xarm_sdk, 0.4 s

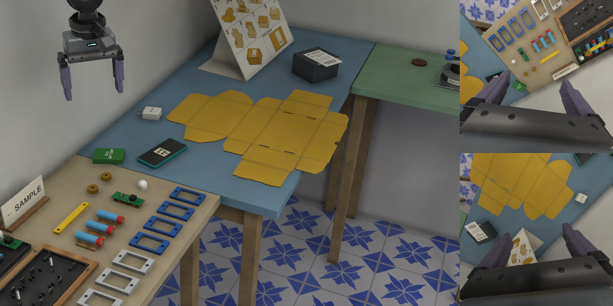R 528 35 384, 0 0 -100, 0 100 0, 94. L 133 525 335, 0 0 -100, 0 100 0, 94. Base. Camera -991 730 913, 76 -35 -54, -40 -92 4
right.set_servo_cartesian([527.8, 34.7, 383.6, -179.9, -0.1, -180.0])
right.set_gripper_position(850)
left.set_servo_cartesian([133.0, 525.3, 335.4, -180.0, 0.1, -180.0])
left.set_gripper_position(850)
base.move(0.0, 0.0, 0.0)

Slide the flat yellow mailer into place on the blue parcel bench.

right.set_servo_cartesian([528.1, 34.6, 383.8, -180.0, 0.0, -180.0])
left.set_servo_cartesian([133.2, 525.1, 335.5, -180.0, 0.0, -180.0])
base.move(30.2, -16.0, 9.3)
